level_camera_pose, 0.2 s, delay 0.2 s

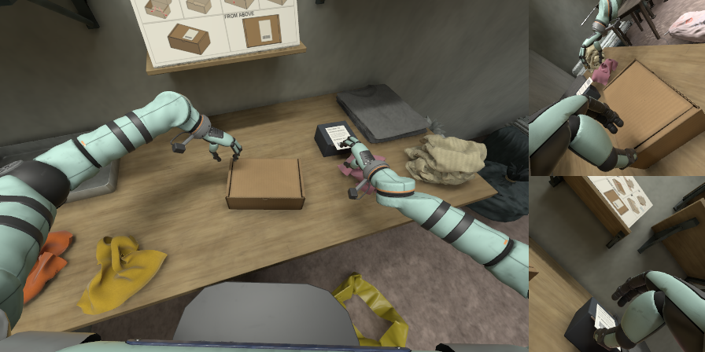R 250 500 438, -14 77 62, -16 -63 76, 44, tips 13 11 104, 18 68 105, 4 68 105. L -115 492 417, 0 100 0, -99 0 -13, 33, tips 13 -16 104, 18 -62 105, 3 -62 105. Base. Head 1 51. Camera 1434, 0 81 58, 100 0 0
R563625359486577562484437576044t500500500i500500500m500500500 L471623354500600500401500487033t500500500i500500500m500500500 B500500500 E500500

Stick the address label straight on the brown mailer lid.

R576630368483567572485426565044
